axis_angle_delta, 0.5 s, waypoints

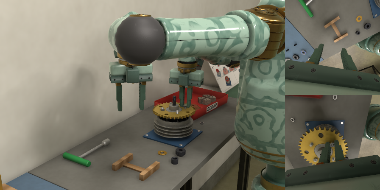R 359 -26 959, 0 0 -100, -98 -19 0, 12. L 360 306 1051, 0 1 -100, -71 -70 0, 49. Base. Camera -196 1081 1402, 53 -79 -32, -83 -56 0

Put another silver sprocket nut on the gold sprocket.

right position: 0.1 0.1 0.3; rotation: -0.32 -0.94 -0.11 0.1; gripper: 0.9
left position: -0.1 0.0 0.0
base: 0.0 0.0 0.0
